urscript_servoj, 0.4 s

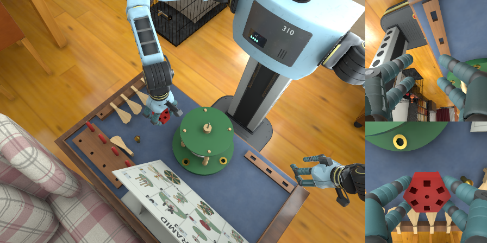R joints 99 38 -103 100 -85 81 -120, 477 -137 135, 0 0 -100, 100 0 0, 37, tips 19 -25 130, 19 28 131, -19 29 131, -19 -26 131. L joints 103 99 -106 123 -68 87 2, 314 323 148, -16 -41 -90, 93 -35 0, 33, tips 19 24 131, 19 -25 131, -19 -25 131, -19 24 131. Torso joints 681. Base. Camera 727 169 884, -34 -28 -90, -68 73 3
servoj([1.7271, 0.6695, -1.8015, 1.7431, -1.4782, 1.4171, -2.0868]) # right
rq_move(170) # right
set_thumb([0.019, -0.025, 0.130]) # right
set_index([0.019, 0.028, 0.131]) # right
set_middle([-0.019, 0.029, 0.131]) # right
set_ring([-0.019, -0.026, 0.131]) # right
servoj([1.7920, 1.7261, -1.8495, 2.1424, -1.1816, 1.5150, 0.0388]) # left
rq_move(180) # left
set_thumb([0.019, 0.024, 0.131]) # left
set_index([0.019, -0.025, 0.131]) # left
set_middle([-0.019, -0.025, 0.131]) # left
set_ring([-0.019, 0.024, 0.131]) # left
set_torso([0.681])
set_base([0.000, 0.000, 0.0000])

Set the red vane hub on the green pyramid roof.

servoj([1.8750, 0.5433, -1.7010, 1.7080, -1.3122, 1.5660, -1.9925]) # right
rq_move(203) # right
set_thumb([0.019, -0.002, 0.120]) # right
set_index([0.019, -0.010, 0.113]) # right
set_middle([-0.019, -0.010, 0.114]) # right
set_ring([-0.019, 0.011, 0.113]) # right
servoj([1.7909, 1.7262, -1.8507, 2.1419, -1.1829, 1.5130, 0.0373]) # left
rq_move(178) # left
set_index([0.019, -0.026, 0.131]) # left
set_ring([-0.019, 0.025, 0.131]) # left
